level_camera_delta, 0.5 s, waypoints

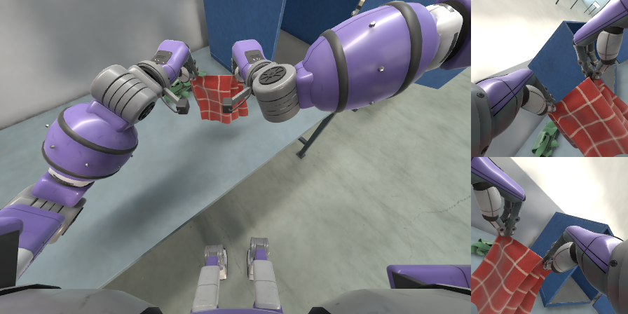R 6 273 404, -15 79 59, -19 -61 77, 0, tips 15 38 125, 21 52 126, 4 50 126, -12 47 122. L -116 272 403, 15 79 60, -19 61 -77, 0, tips 16 -40 125, 21 -52 126, 4 -48 125, -12 -47 121. Base. Head 0 62. Camera 1321, 0 88 47, 100 0 0

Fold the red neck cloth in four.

R500500500500500500500t507546472i497473485m501485492r500500500 L500500500500500500500t506454472i497528485m501513493r500500500 B500460515 E500500
